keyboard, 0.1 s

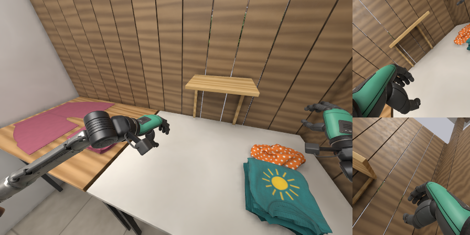R 499 256 378, 21 40 89, 19 -91 37, 33, tips 15 23 125, 21 70 126, 4 70 125, -13 71 121, -28 72 109. L -63 309 324, 18 94 28, -52 33 -78, 44, tips 15 -17 124, 21 -76 126, 4 -76 125, -13 -77 122, -28 -79 109. Base. Camera 1312, -1 56 83, 100 2 0

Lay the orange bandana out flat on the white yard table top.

R> a2 f13 w2 k4 q1 x1 L> x1
